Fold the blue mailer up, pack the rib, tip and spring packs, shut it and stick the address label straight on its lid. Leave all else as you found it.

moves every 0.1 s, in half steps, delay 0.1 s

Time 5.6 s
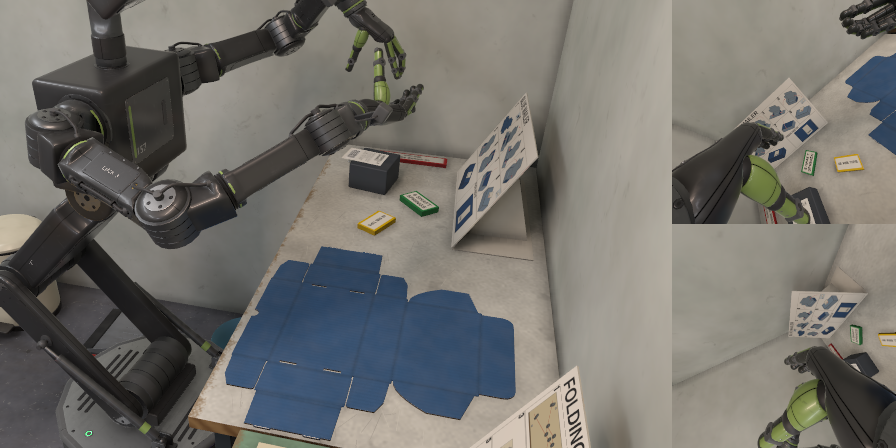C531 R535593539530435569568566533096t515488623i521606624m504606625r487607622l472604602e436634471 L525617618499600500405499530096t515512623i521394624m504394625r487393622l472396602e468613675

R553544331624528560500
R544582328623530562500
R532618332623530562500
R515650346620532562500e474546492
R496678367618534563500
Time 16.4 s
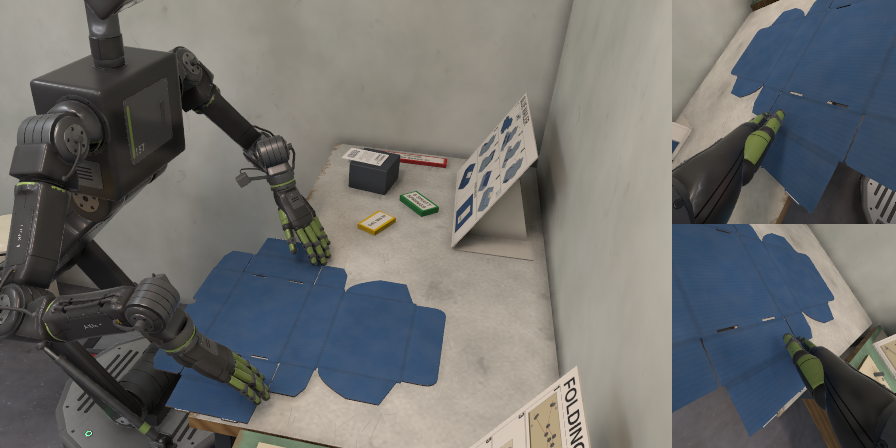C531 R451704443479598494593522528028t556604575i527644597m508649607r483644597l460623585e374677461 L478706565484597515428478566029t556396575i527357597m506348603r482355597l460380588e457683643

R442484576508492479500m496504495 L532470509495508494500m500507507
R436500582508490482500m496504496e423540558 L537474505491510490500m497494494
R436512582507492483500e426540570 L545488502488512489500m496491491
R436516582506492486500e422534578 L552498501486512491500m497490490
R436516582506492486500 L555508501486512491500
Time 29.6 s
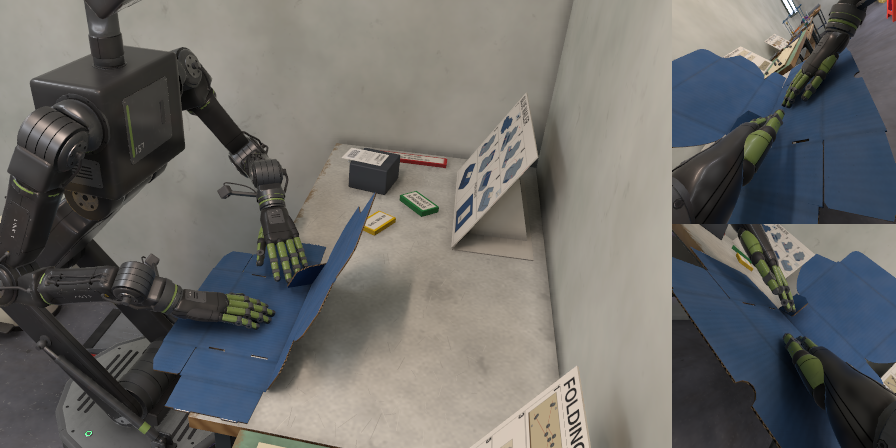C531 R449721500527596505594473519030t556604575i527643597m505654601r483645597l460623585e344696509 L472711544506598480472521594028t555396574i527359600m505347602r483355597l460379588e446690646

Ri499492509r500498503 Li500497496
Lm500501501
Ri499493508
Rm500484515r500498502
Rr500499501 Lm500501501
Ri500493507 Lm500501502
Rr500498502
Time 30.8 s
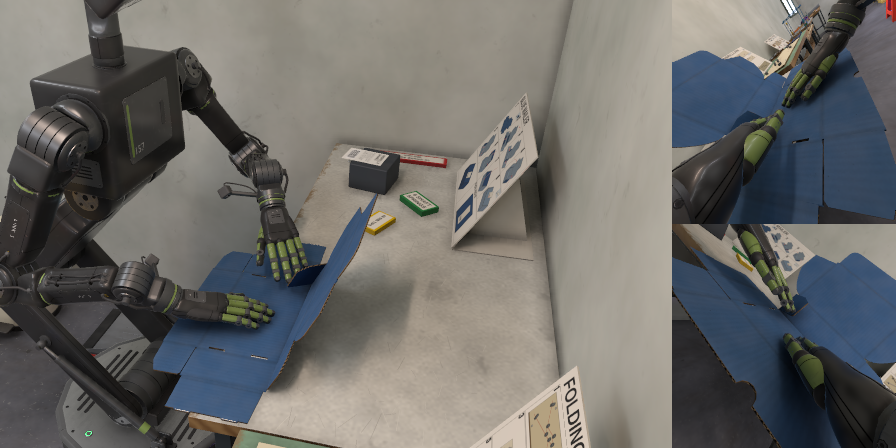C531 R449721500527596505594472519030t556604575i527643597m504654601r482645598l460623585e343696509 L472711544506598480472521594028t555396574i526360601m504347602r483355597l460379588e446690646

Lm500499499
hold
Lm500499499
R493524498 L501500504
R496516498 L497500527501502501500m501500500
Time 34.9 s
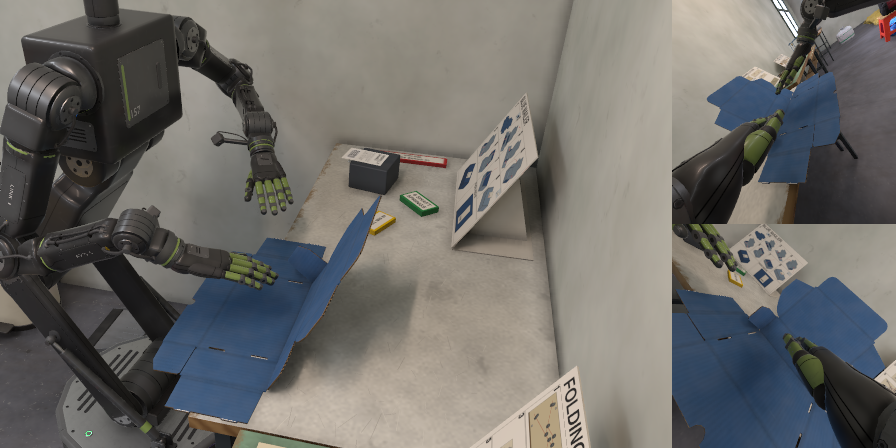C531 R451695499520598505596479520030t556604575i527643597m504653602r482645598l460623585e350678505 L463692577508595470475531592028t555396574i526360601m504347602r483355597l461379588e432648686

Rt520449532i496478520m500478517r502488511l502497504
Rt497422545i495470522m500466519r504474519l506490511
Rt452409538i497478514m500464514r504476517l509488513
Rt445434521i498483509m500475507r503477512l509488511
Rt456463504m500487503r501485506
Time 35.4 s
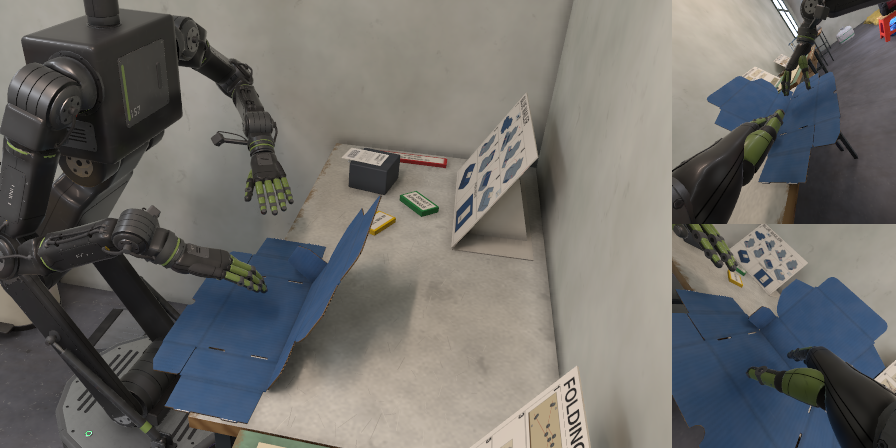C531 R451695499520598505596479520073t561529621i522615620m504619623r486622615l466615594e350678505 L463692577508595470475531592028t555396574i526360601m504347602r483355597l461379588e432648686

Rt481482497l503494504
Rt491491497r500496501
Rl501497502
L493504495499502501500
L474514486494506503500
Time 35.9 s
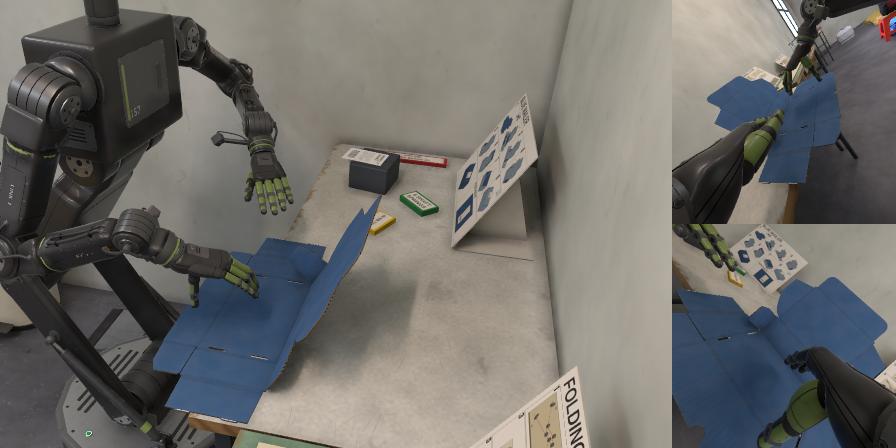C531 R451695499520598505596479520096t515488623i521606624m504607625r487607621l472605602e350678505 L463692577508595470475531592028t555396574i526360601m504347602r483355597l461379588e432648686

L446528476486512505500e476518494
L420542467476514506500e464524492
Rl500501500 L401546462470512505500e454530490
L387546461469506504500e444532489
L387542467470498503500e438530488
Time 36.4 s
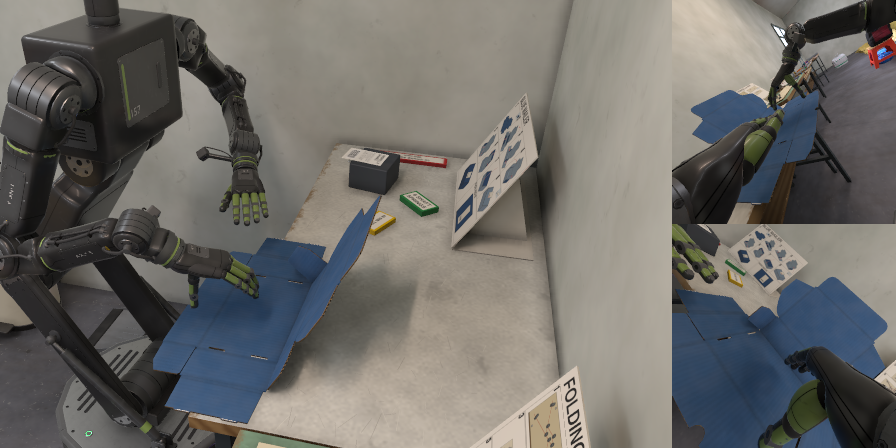C531 R451695499520598505596479520096t515488623i521606624m504607625r487607622l472604602e350677505 L447701570501589454483545588028t555396574i526360601m504347602r483355597l460379587e425653684

L395538476476490500500
L409532485483486499500l500500499
L425524492489486499500e455512492
L452516497496490501500e473506494
L477508499500496500500l499497496e486504496
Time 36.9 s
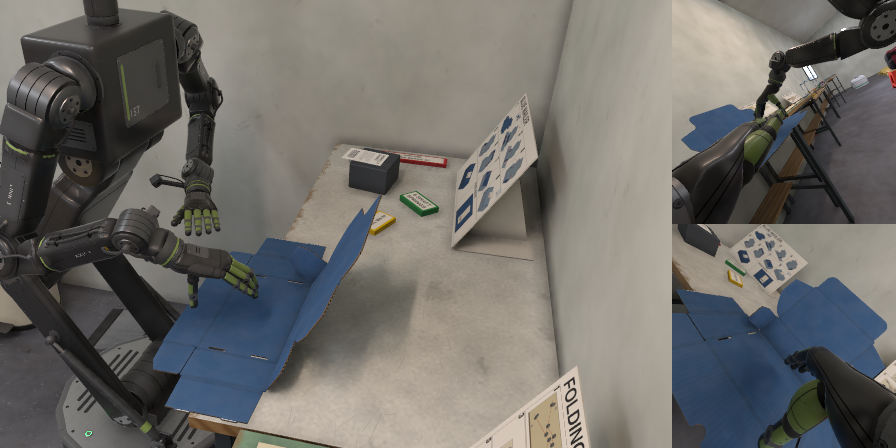C531 R450695499520598505596479520096t515488623i521606624m504607625r487607622l472603603e350677505 L420710563505578438476562575028t555396574i526359601m504347602r483355597l461380589e409659681

Le496502498
L500500500500500500500
hold
Li500501500
Li500497496
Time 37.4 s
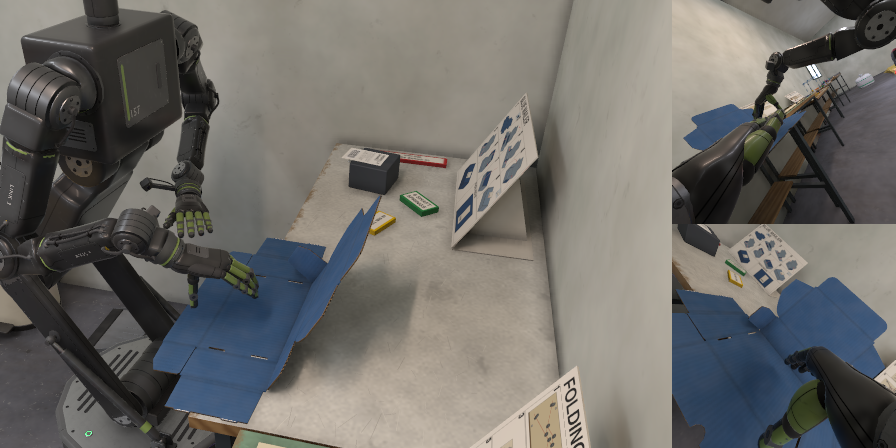C531 R451695499520598505596479520096t515488623i521606624m504607625r487607622l472603603e350678505 L417711563507578438475562574028t555396574i526359601m504347602r483355597l460379588e408659681

hold
hold
R507494502499502514500 L501516489499502501500
R511490503496502528500 L500532479496502501500
R513486502494504535500 L501538475494502503500
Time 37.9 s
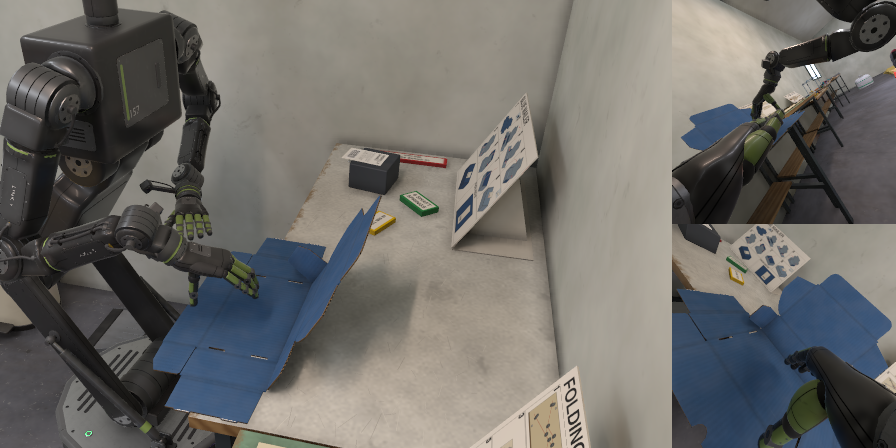C531 R451695499514599504597486519096t515488623i521606624m504607626r487607622l472603603e352678505 L417713562506577437475562574028t555396574i526359601m504347602r483355597l460379588e409660680

R513486502494504535500 L500538476494504503500i500501500
R513486502495504534500 L500538476494504503500i501497496
R510488502495504534500 L499536474
R510488502495502537500 L499536474497502503500
R511488503495502537500e581484470 L500536476496502501500
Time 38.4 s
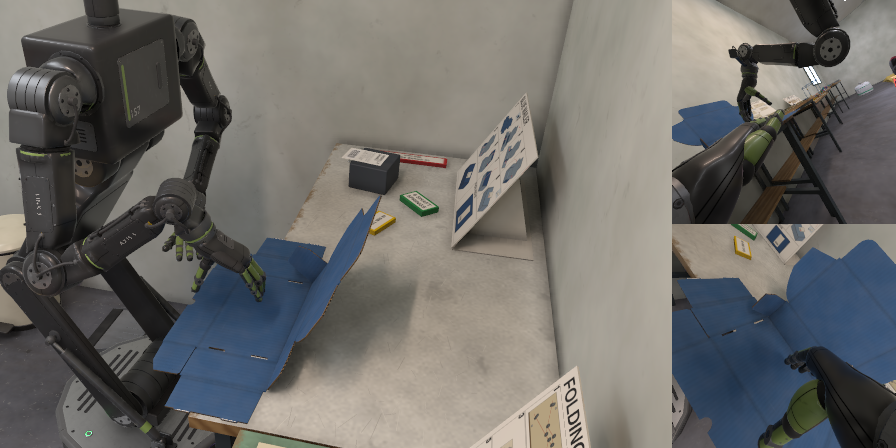C531 R452691500482598498597518516096t515488623i521606624m504607626r487607622l472603603e373679496 L416723555503574433476565572028t555396574i526360601m504347602r483355597l460379588e418667671

R512488505495502534500e574476460 L503536476496502501500i500501500
R512490505495502534500e566462438 L504536475i500497496
R511492506497502535500e561442410 L510534472
R508496503497502535500e557428405 L513530472
R507506502497504535500e555434429 L514522474
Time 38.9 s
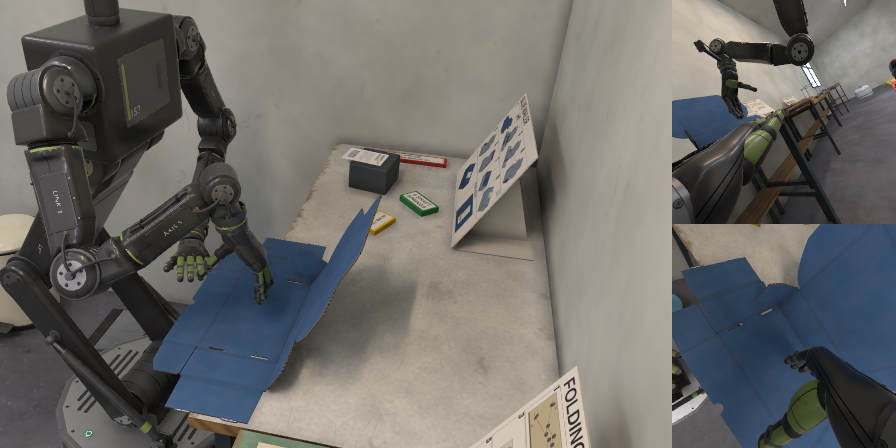C531 R454688500451587493586550512096t515488623i521606624m504607626r487607622l472603603e393670482 L418733548502573431476567570028t555396574i526359601m504347602r483355597l460379588e423672660

R507516505497504532500e552446456 L517510477
R508536506497502527500e537460472 L519502480i500501500
R507550505498500518500e522472483 L521498481i500497496
R504550502501500510500e511482488 L521496481
R501540501e503488489 L519494483
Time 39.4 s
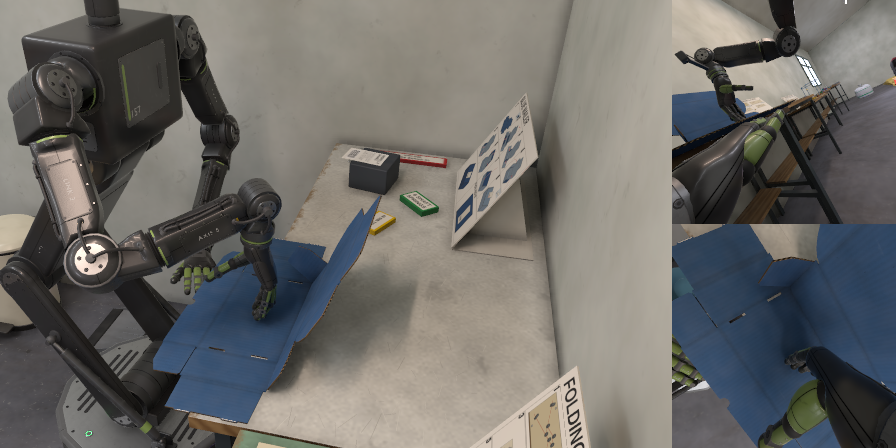C531 R456696501431572491571570508096t515488623i521605624m504605626r487607622l472603603e405657470 L423735542502573432476567570028t555396574i526360602m504347602r483355597l460379588e426675654

R494530500500500503500e496496493 L512496489i501497496
Ri500507498m500508499 Li500501500
Ri500510497m500510498r500506498 Li501497496
Ri500512496m500511498r501507498
Ri501513495m500513498r501508498
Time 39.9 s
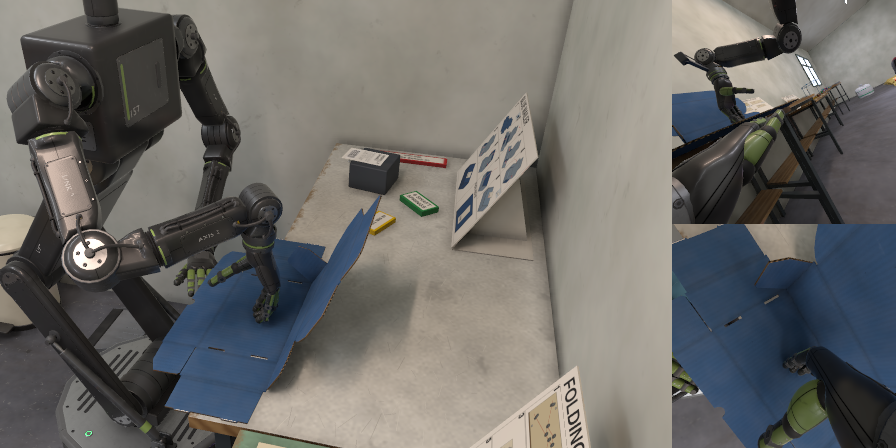C531 R457697501433574492574567509096t515488623i521598627m504599626r487602623l472603603e405654468 L425735540502573431476567570028t555396574i526360602m504347602r483355597l460379587e427675652

Ri501515494m500514498r501508498 Li500497496
Ri500516494m500514498r500509498 L503498497i500501500
Ri500517493m499515498r500509498 Li500497496
Ri500518492m499516497r500510497
R492526500i500518492m499517497 Ll500500499
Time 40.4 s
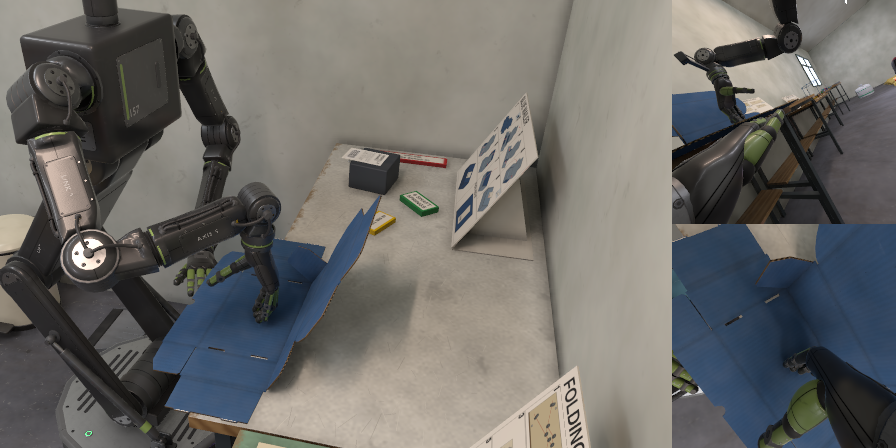C531 R457697501434574491574567508096t515488623i521600626m504602625r488604622l472603603e405654468 L425735540502573431476567570028t555396574i526360602m504347602r483355597l460379587e427675652

Ri500519491m499517497r500510497
Ri500520491m499518497 Li500501500
Rr500510497 Li500498497l500497496
R494522500i500521490m499519497 L500492497
R494518500i500522490m499520497r500510497e504496499 L499480499
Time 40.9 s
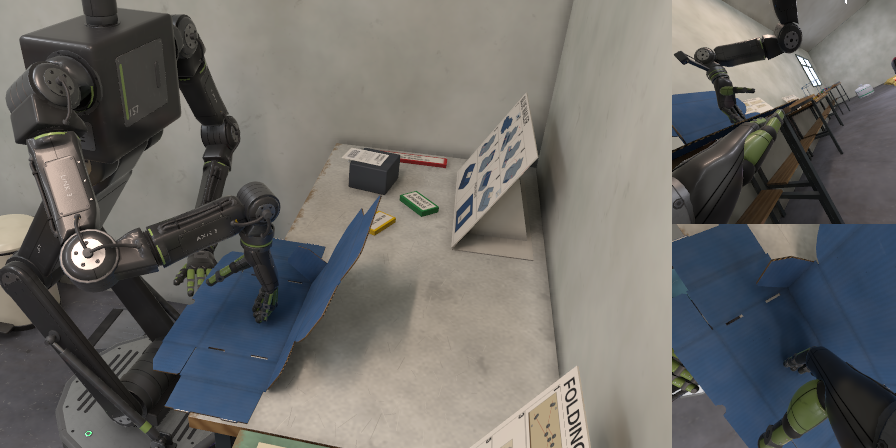C531 R456697501433574491574567508096t515488623i521601626m504603625r487606622l472603603e405655468 L425735540502573431476567570027t555396574i526361602m504347602r483355597l461380589e427675652

R494516500i501522490 L500462500504496499500i501496495
Rm499519496 L507442499510492493500m500500499
R497520500m499519496 L517432495512488489500m500499498
L532434493512488489500l499498497
Rr500504498 L544438492518490490500i500501500m500497496r500497497
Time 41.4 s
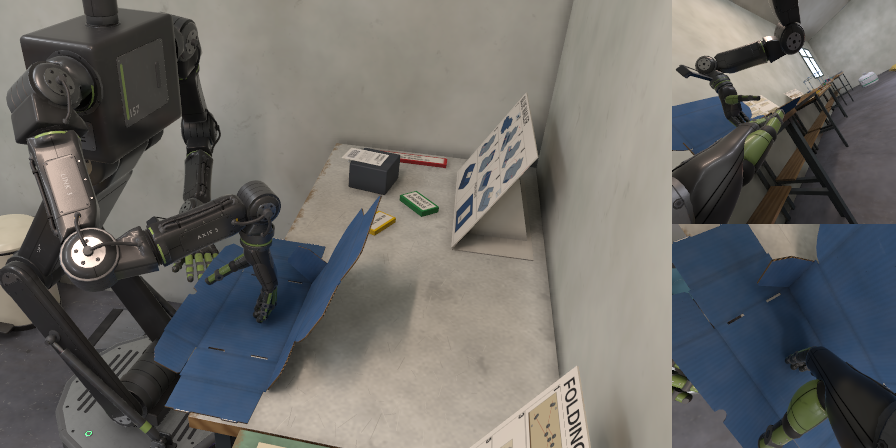C531 R456696501433573491573568508096t515488623i521608623m504606625r487610621l472603603e405653466 L426723540509578438475562574027t555396574i527359601m504349604r483360602l461379588e411675658

Ri501514493 L557444495527490492500i500497496e341500419
Ri501511494r501500500 L565458501536492498500m500499500r499496495l498495493e399502405
Ri501509495r500495502 L571470501538494503500m500500501r499497496l498493491e470514416
Ri501507496r500494502 L571488498532496506500r499497496l496493491e531524442
Ri501505497m499515497r500495502 L571508492525496507500r499498498l495494491e572526470
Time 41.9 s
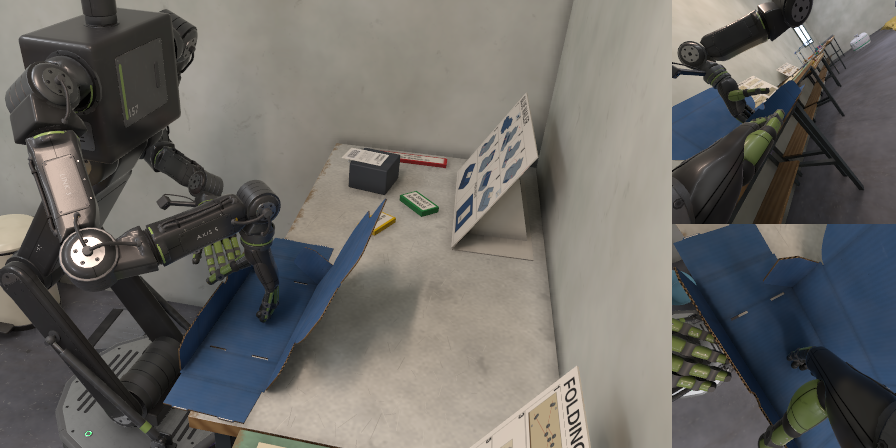C531 R457696500434574491574567508096t515487623i521614620m504609625r488611620l472603603e406653466 L440713541512591462472540587029t555396574i526359600m504346601r483355597l465381590e382677640

Ri501502499m499514497r500497501 L557518492517496507500i500501500r499500500l495495492e572518487
Ri501497501 L532514493i500497496l494497493e539508495
Ri501494503 L513508496l494498495e511504498
Ri501491504m500514497 Lr496502503l494502499e503502495
Ri501488505 Lr495503503l493499495
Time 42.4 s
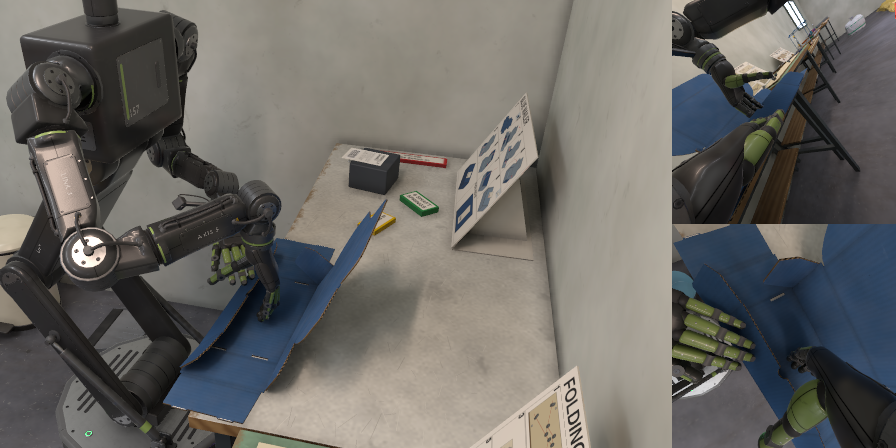C531 R457696501434575491574567508096t515488623i521610622m504607625r488607622l472603603e405653466 L448715541512595470471532590028t555396574i526359601m504347602r485353595l462375584e393680637

Ri500496502 Li500501500r495503504l494500496
Ri499501500 Li501497497r494502502l495499495
Lr494504504l497500498
Rm500514498 Lr493502502l499500500
Ri500501500 Li500500499r492504504
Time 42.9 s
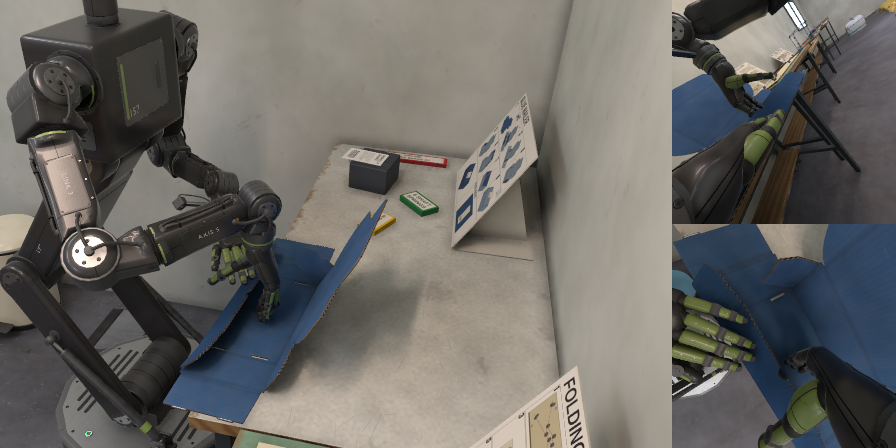C531 R457696501434575491574567508096t515488623i521605624m504607625r488607622l472603603e406653467 L448714540512595470471533590029t555396574i527358599m504347602r485354595l456375578e393680637

Li500500499r492505505l500501502
Li500500499r491505505l500501503
Li500497496r491505505l501501503
Lr491505505l501501503
Rm500513498 Lr491505505l502502503
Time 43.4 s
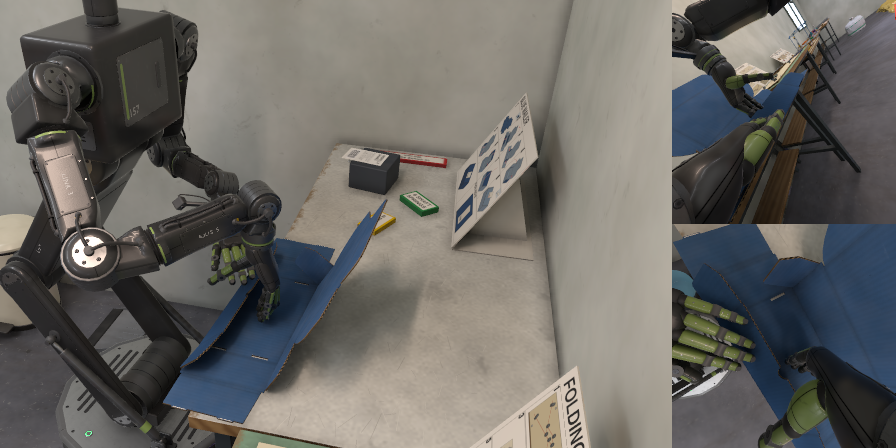C531 R457696501434575491574567508096t515488623i521606624m504607625r488607622l472603603e406653467 L448714540512594469471533590028t555396574i526360601m504347602r484354596l457375580e393680637

Lr490505505l502502503
Ll503501503
Rm501513499 Lr490506505l502501503
hold
Lr490506505l501503503
Ll501502502
Lr490506506l501502502
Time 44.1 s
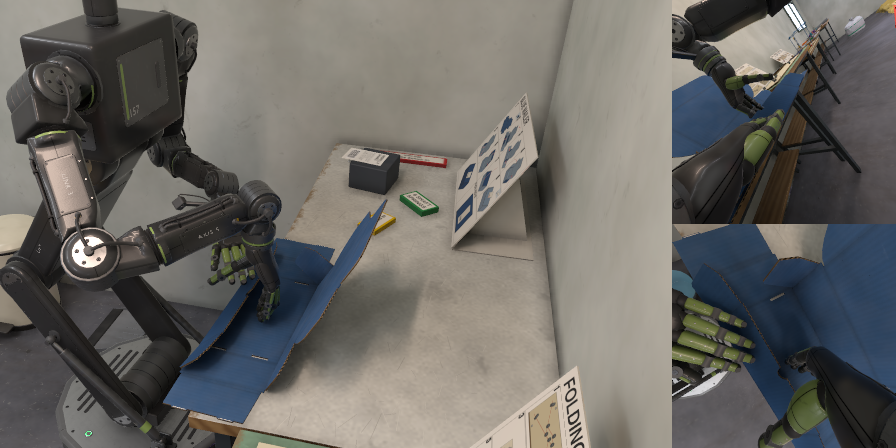C531 R457696500434575491574567508096t515488623i521606624m504607625r488607622l472603603e406653467 L448714540512594469471533590028t555396574i526360601m504347602r483355597l460376584e393680637

Rm500513498 Ll500502503
hold
Rm500512498 Lr490506505
Ll499503503
Ll499504503
Ll499503503
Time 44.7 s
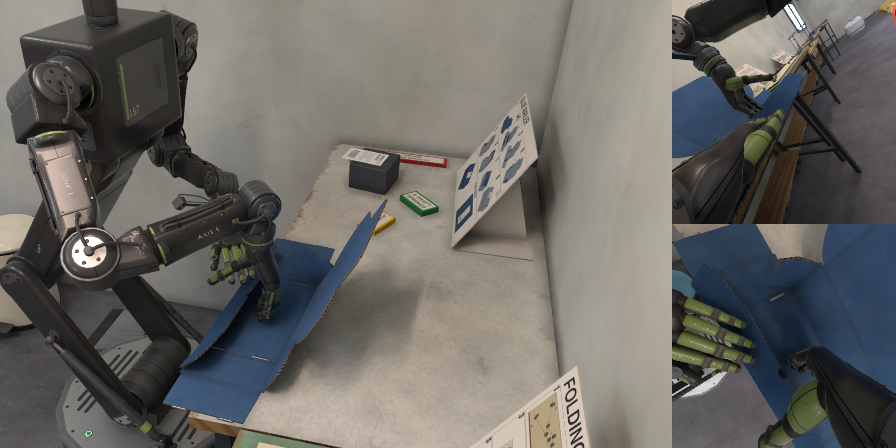C531 R457696501434575491574567508096t515488623i521606624m504607625r488607622l472603603e406653467 L448714540512594469472533590028t555396574i526360601m504347602r482356598l461378586e393680637

Lr490505504l499501501
hold
Rm500512499 Ll499500500
R487520501501502507500 L508506500503498506500
R487520501503506495500 L507500505503500506500r491505504e518502508
R487522501504508486500 L505494506500502506500l499500500e525502518
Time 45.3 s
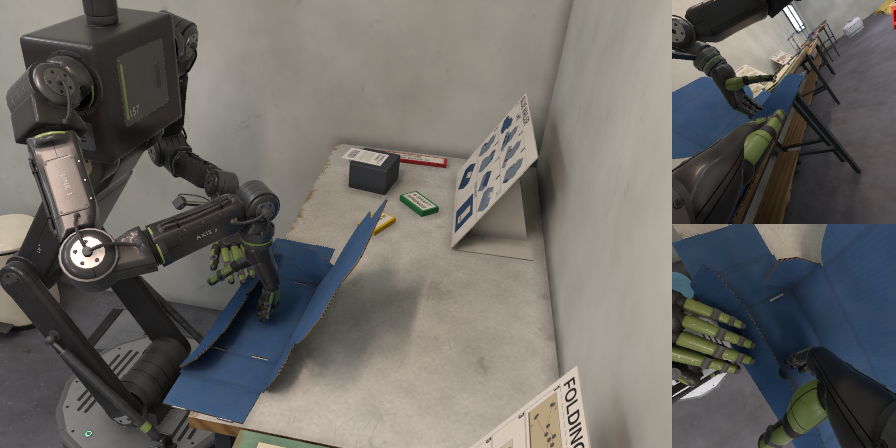C531 R457696501436576492576564507096t515488623i521606624m504606626r488607622l472603603e405653466 L448714540512594469473533590028t555396574i526360601m504347602r481356598l460378586e394680638

R484522501502506482500 L500490506497502505500r493504504e523500522
R482522500503502479500 L496492504494502503500l500500499e516496523
R482522500504500478500m500515497 L491496502493500501500r495502502l501500499e505494520
R484524501504500478500 L490500501493498501500
R484524501504500478500 L489502502493498501500r497502502l500499499
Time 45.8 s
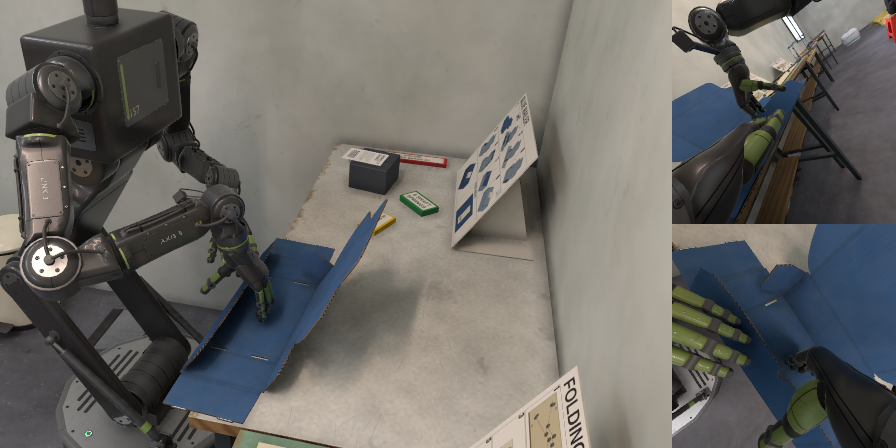C531 R455700501457590496590543506096t515488623i521606624m504605626r488607622l472603603e391654461 L446711542511593464475537589028t555396574i526359601m504347602r476358601l460378586e398679644

R486520502502500485500m499515496 L477508502485500498500r499500500
R493516501502500496500 L459520502473502497500r501500500
R500512503 L453524523480500502500i500501500
L465512553503496506500i500497496r503500499
R501510501 L479498573522494507500r506498497
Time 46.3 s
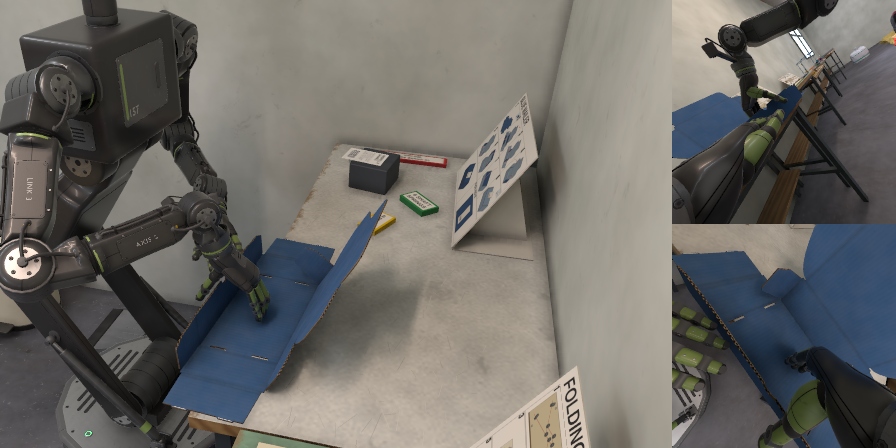C531 R453702501469595497595532506096t515488623i521606624m504607625r488607622l472603603e381654459 L437714545512587452476550583027t555396574i526361602m504347602r476358600l460377585e396676654

L491494583534494507500r506497497
L503494584534494507500
Rm501512498 L516498577527496506500e486480529
L532504563518498505500i500501500e513490526
L549504545512500505500i501497496
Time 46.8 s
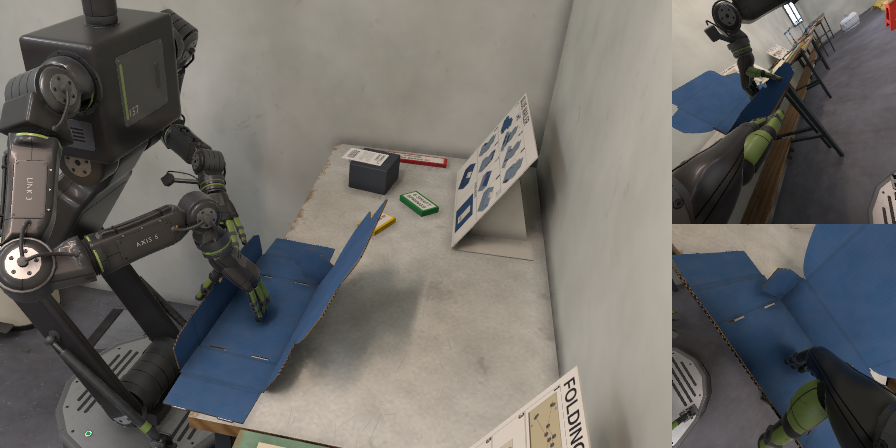C531 R453702500468595497595532506096t515487623i521606624m504608625r488607622l472603603e382654459 L436714567509596475469526591028t555396574i526359601m504347602r482355597l460377585e385669662

Rm501511498 L562502525508506503500
L573500504504514502500
L578498489503522500500
L577496481500530500500
Rm500508499 L578494479500534500500i500501500e623498484
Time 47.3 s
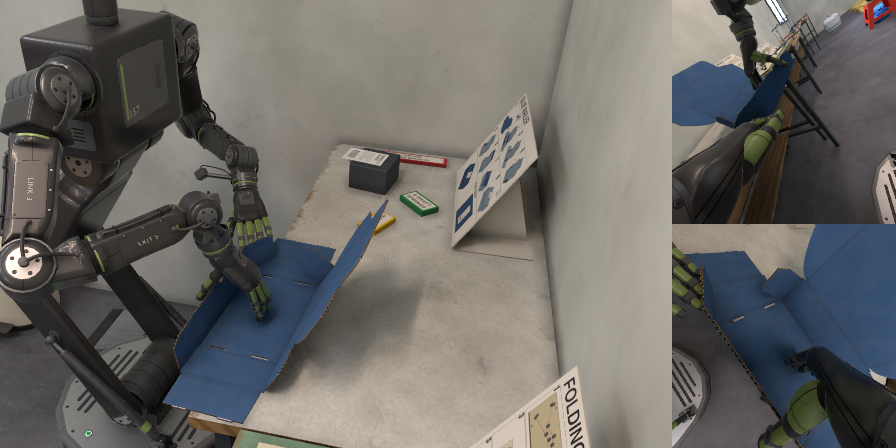C531 R454701501469595497595531506096t515487623i521606624m504610624r488607622l472603603e382654459 L454714570505598480481521596028t555396574i527359600m504347602r483356598l460377585e406671666

Rm500507499 L578494479501536501500i500497496e612496472
Rm501504500 L571492468501536501500i500497496e602498454
Rm501503501 L561490454503536503500
Rm501502501 L545486446508530509500m498499498
Rm501501501 L527478446518522517500
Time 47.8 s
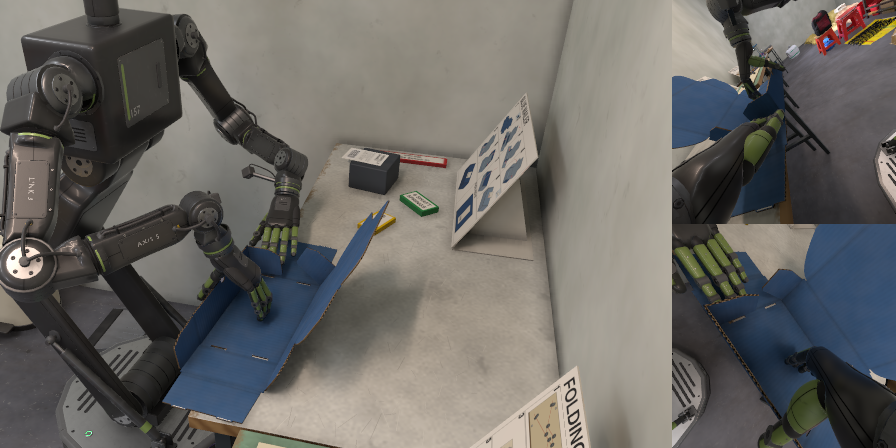C531 R454701501469595497595531506096t515487623i521606624m504611624r488607622l472603603e382654459 L472712562496598481513519597028t555396574i526360601m505348603r482355598l460377585e435670657

L511474455526516520500m499498498
Rm500500501 L502472463529510520500m500499499
L492472470532506520500i501496495m501500500
Rm500499501 L481472476533502522500i501496494m501501501
Rt500501501m500498501 L470474481533498522500i501496494
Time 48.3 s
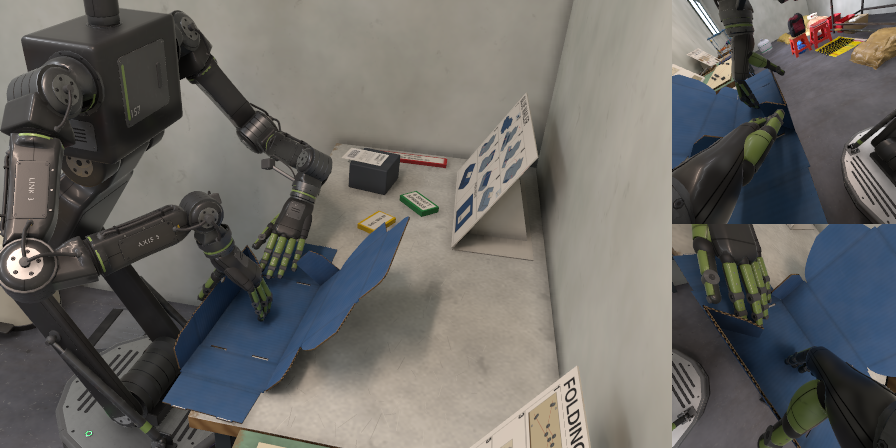C531 R454701501469595497595531506096t515487623i521606624m504610625r488607622l472603603e382654459 L473705553477597507522498597028t555396574i526360601m504347601r482355598l460377585e454667637

L461478484530498524500i501496494
Rt500503501m500498501 L465484488523498520500t499499500i501500498
Rm500497501 L482490495t501500500i501497495
Rm500496501 Li502497494
Rt500503501 Li502496492
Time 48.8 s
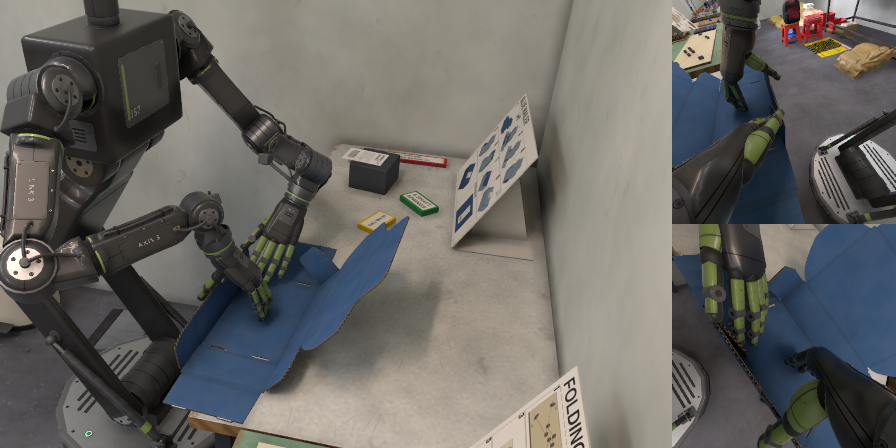C531 R454702500469595498595531506096t515487623i521606624m504609625r488607622l472603603e382654459 L465701550462589525522482596028t555396574i526359600m504347602r482355598l460377585e458664626

Rm500495502
L499500501i501498495
Rt501503501m500494502 Li501497494
Rt501503501 Li501499499
Rt500504501m500493502 Li501500501
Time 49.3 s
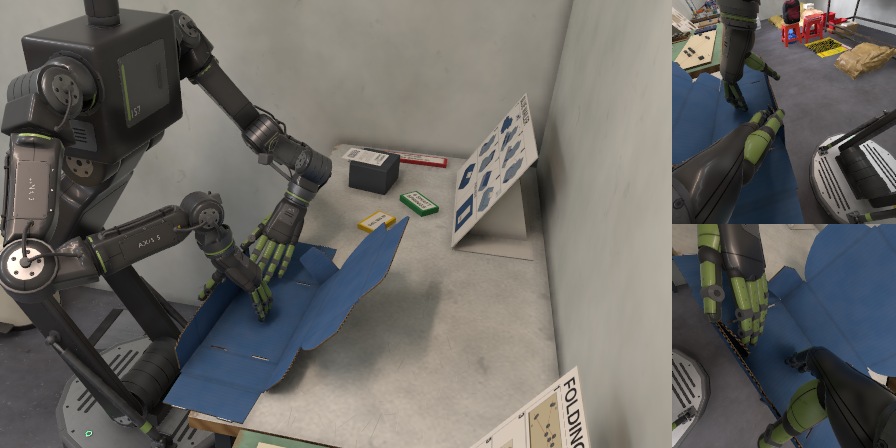C531 R455702500469595498595531506096t515488623i521606624m504609625r488607622l472603603e382654459 L465701550463589525522483596031t556396574i527354591m504347602r482355598l460377585e458664627

Li501501503
Rm499492502 Li500502503
L497498503i500502503
Rt500502500m499492503 L496498504
Rm500491503 Li500501502
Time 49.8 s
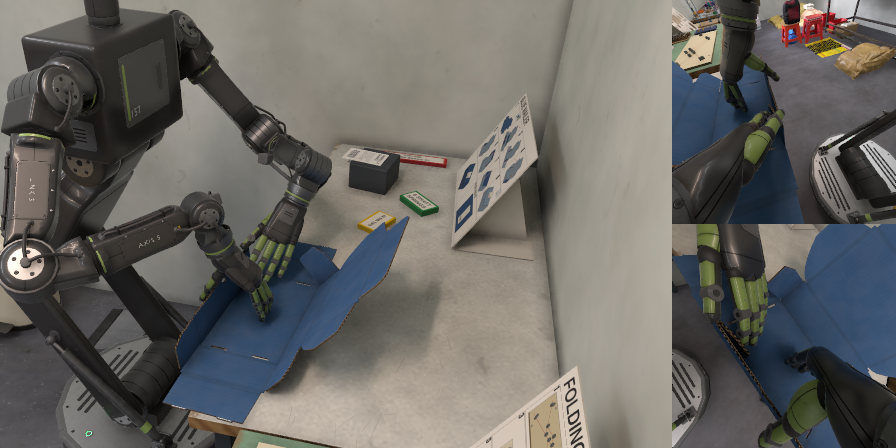C531 R455702501469595498595531506096t515490623i521606624m504609625r488607622l472603603e382654459 L465701550463589525522483596030t556396574i527355594m504347602r482355598l460377585e458665627

Li500501502
Rm500491502 Li500502502
hold
Rt500501500m500491502 Li501502502
Rm500491502
Rm500491502 L501498501
L522502512490502492500i501501502
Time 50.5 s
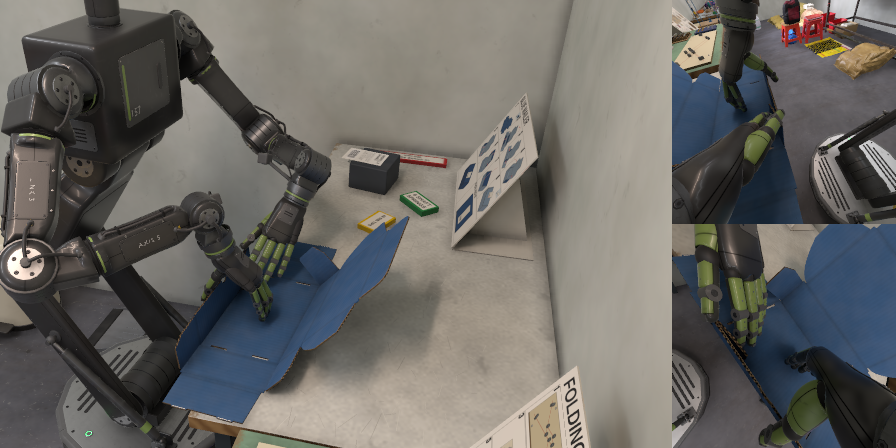C531 R455702501469595498595531506096t516492623i521606624m504607625r488607622l472603603e382654459 L465701550463589525522483596029t556396574i527357597m504347602r482355598l460377585e458665627

L544506525480502483500i500501502
L543510536473498479500i500501502
Rm500491502 L530516540469496477500i500499500
L519518548469492477500i500499499
L511520554470488479500i500499498
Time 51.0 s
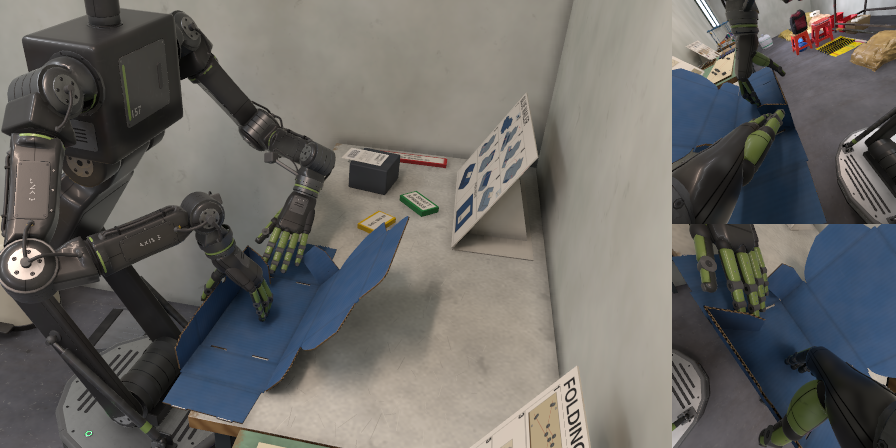C531 R455702501469595498595531506096t516491623i521606624m504606625r488607622l472603603e382654459 L475704557478597504519500598029t556396574i527357598m504347602r482355598l460377585e455666639

Rm500492502 L502522562473484482500
Rt500501500 L495524566473482484500
L488524567473478484500
Rm500493502 L480526564472476487500
L467526556472476490500
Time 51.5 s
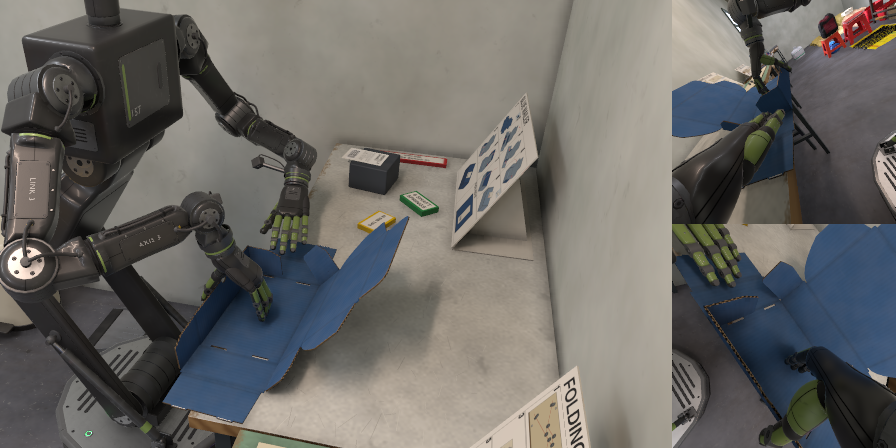C531 R455702501469595498595531506096t516492623i521606624m504605625r488607622l472603603e382654459 L474711573496597476504524597029t556396574i527357597m504347602r482355598l460377585e435667663

Rt500497500 L458528552472476493500
Rt499496500 L451530544473476494500
Rm500494501 L447532540473474497500e383498514
Rt500498500 L448534528473474497500
L447536518475472496500
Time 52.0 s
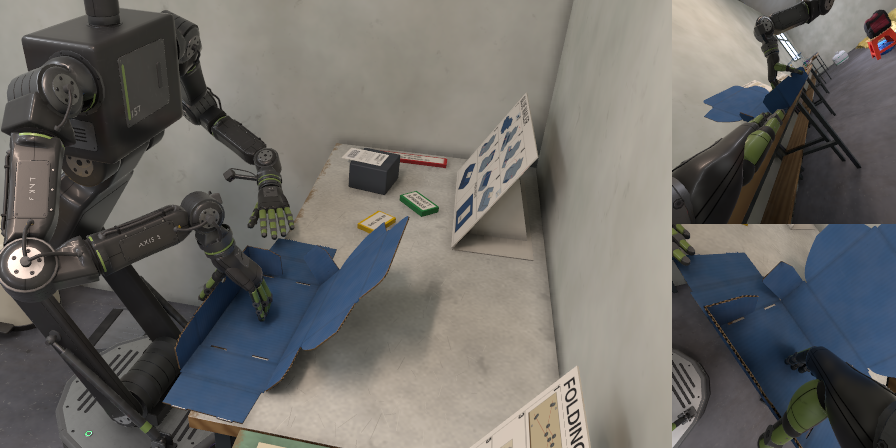C531 R455702501469595498595531506096t515487623i521606624m504605625r488607622l472603603e382654459 L463718585509587452484549586029t556396574i527357596m504347602r482355598l460377585e407664675

Rt500501500 L449540506476472492500
Rm501496502 L452544495478472490500
L463556482479472492500
L475566472479474492500e453528400
Rm501497501 L508558452486482494500e507534424
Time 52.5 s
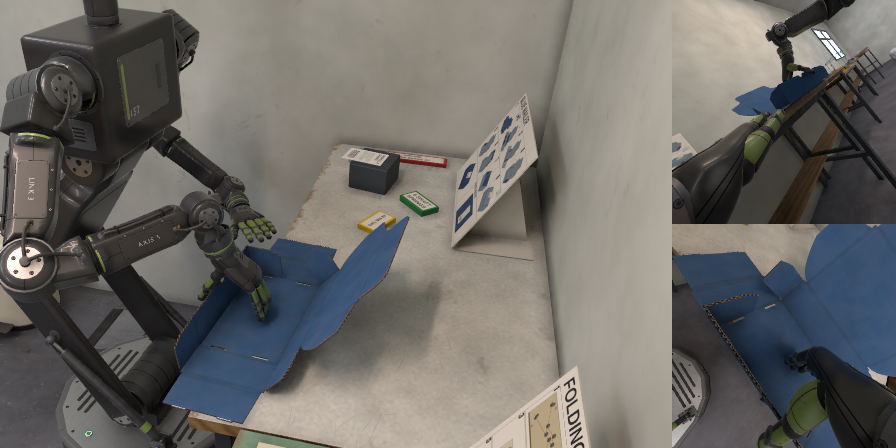C531 R454702501469595498595531506096t515488623i521606624m504605626r488607622l472603603e382654459 L451730584529574439468568566029t556396574i527357596m504347602r482355598l460377585e377669657

L541538438493492495500e540536443
Rm500497501 L540490458e525518480
L519444488501502501500e495492521
L508418506505512503500e502478565
Rm500499501 L508416506507522502500e536476591
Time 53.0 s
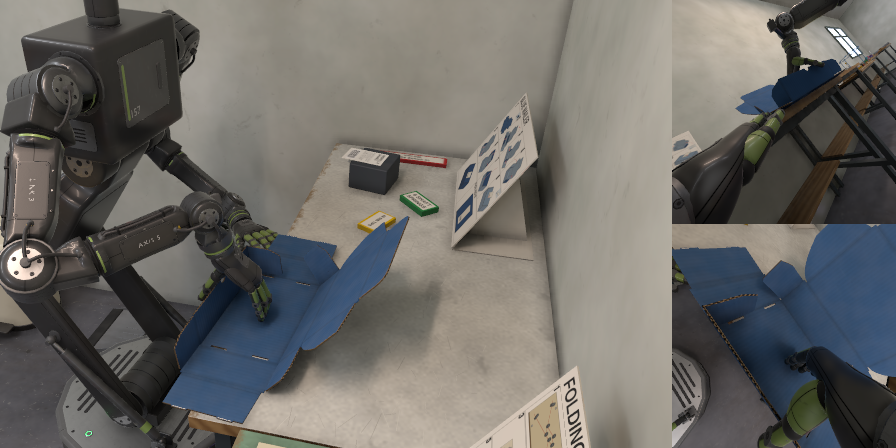C531 R454702501469595498595531506096t515487622i521606624m504605625r488607622l472603603e382654459 L458729575534570437466571562029t556396574i527357596m505348603r482355598l460377585e379674646

L514424504507530502500e567478593
L517430498505534503500m500497497
Rm500499501 L516438491507536502500
L514442482507536502500m500496496
Rm500500501 L514448474507536502500m500496496
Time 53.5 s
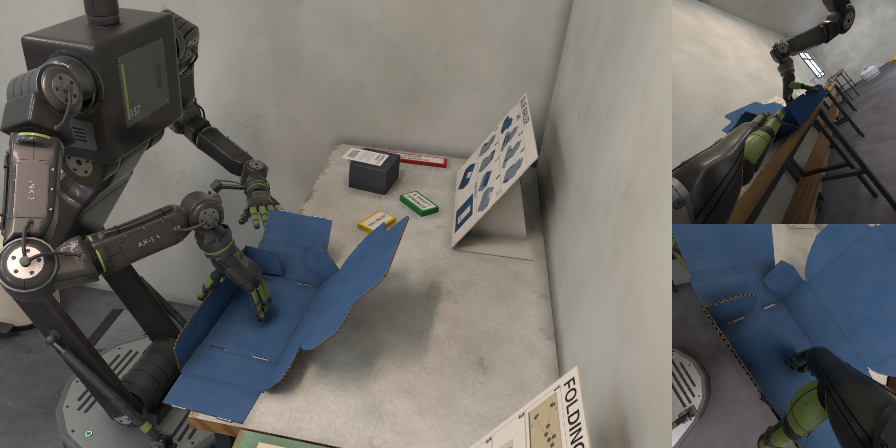C531 R454702501469595497595531506096t515487622i521606624m504605625r488607622l472603603e382654459 L460711574513576436485565574029t556396574i527357596m504348604r482355598l460377585e397668668

L514452468508536500500
Rm500501501 L515458463508534500500m501497496
Rt500501500 L514464458508534500500m501499498
L514470450510536499500m501499498
Rt500501500m501502501 L513474445509534498500m501498497
